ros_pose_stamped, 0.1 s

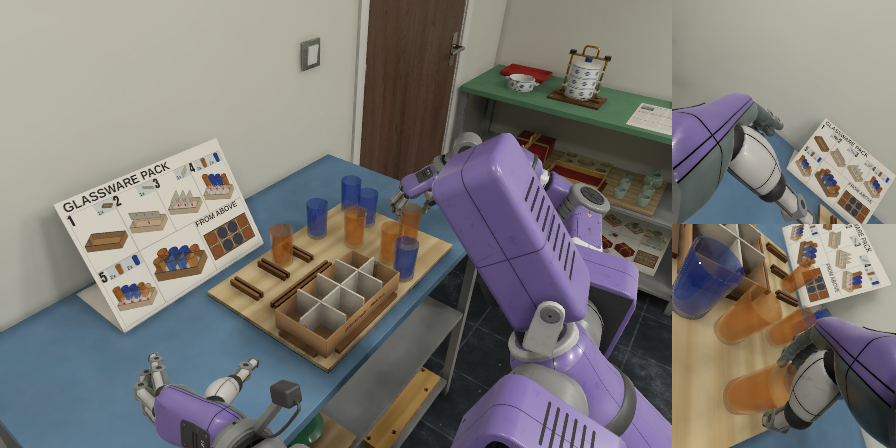R 502 -444 108, 20 -23 -95, 75 66 0, 53, tips 15 10 124, 24 79 126, 6 78 126, -10 40 66. L 484 338 317, 52 -79 -33, -84 -54 -5, 96, tips 15 12 123, 21 -106 124, 4 -106 125, -13 -107 122. Base. Camera 152 630 815, 39 -73 -56, -87 -49 3
right_pose: {position: {x: 0.5016, y: -0.4439, z: 0.1077}, orientation: {x: 0.406, y: 0.901, z: -0.063, w: 0.138}}
right_gripper: {position: 0.0533}
right_thumb: {thumb_x: 0.0149, thumb_y: 0.0103, thumb_z: 0.1244}
right_index: {index_x: 0.0237, index_y: 0.0788, index_z: 0.1255}
right_middle: {middle_x: 0.0064, middle_y: 0.0783, middle_z: 0.1256}
right_ring: {ring_x: -0.0100, ring_y: 0.0403, ring_z: 0.0657}
left_pose: {position: {x: 0.4843, y: 0.3384, z: 0.3173}, orientation: {x: 0.707, y: -0.403, z: 0.518, w: 0.262}}
left_gripper: {position: 0.0960}
left_thumb: {thumb_x: 0.0150, thumb_y: 0.0120, thumb_z: 0.1231}
left_index: {index_x: 0.0211, index_y: -0.1056, index_z: 0.1242}
left_middle: {middle_x: 0.0040, middle_y: -0.1062, middle_z: 0.1253}
left_ring: {ring_x: -0.0126, ring_y: -0.1069, ring_z: 0.1215}
base: {forward: 0.0000, left: 0.0000, turn_left: 0.000}

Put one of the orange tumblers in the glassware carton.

right_pose: {position: {x: 0.5014, y: -0.4442, z: 0.1076}, orientation: {x: 0.406, y: 0.901, z: -0.063, w: 0.137}}
right_gripper: {position: 0.0361}
right_thumb: {thumb_x: 0.0159, thumb_y: 0.0255, thumb_z: 0.1229}
right_index: {index_x: 0.0232, index_y: 0.0733, index_z: 0.1250}
right_middle: {middle_x: 0.0064, middle_y: 0.0733, middle_z: 0.1240}
right_ring: {ring_x: -0.0099, ring_y: 0.0403, ring_z: 0.0627}
left_pose: {position: {x: 0.4842, y: 0.3382, z: 0.3174}, orientation: {x: 0.707, y: -0.403, z: 0.518, w: 0.262}}
base: {forward: -0.0001, left: -0.0003, turn_left: 0.000}
